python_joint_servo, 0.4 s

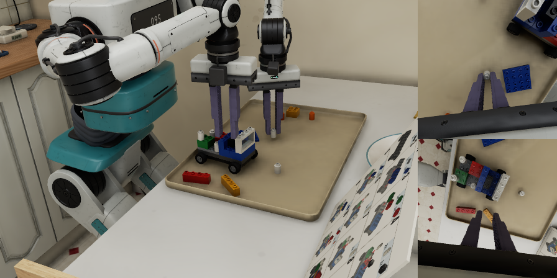R joints 98 44 -85 115 -80 97 -22, 396 -166 878, -1 0 -100, 100 6 -1, 24. L joints 105 20 -111 99 102 -73 11, 434 56 786, 0 0 -100, -90 -44 0, 14. Torso joints 237. Base. Camera 744 -976 1310, -39 80 -45, 91 40 -7
right.servo_j([1.706, 0.766, -1.478, 1.999, -1.394, 1.700, -0.385])
right.gripper.move(0.024)
left.servo_j([1.826, 0.346, -1.931, 1.728, 1.774, -1.269, 0.191])
left.gripper.move(0.014)
torso.move(0.237)
base.move(0.000, 0.000, 0.000)

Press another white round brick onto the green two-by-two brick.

right.servo_j([1.626, 0.809, -1.521, 1.816, -1.512, 1.652, -0.624])
left.servo_j([1.952, 0.252, -1.797, 1.790, 1.909, -1.373, 0.201])
left.gripper.move(0.000)
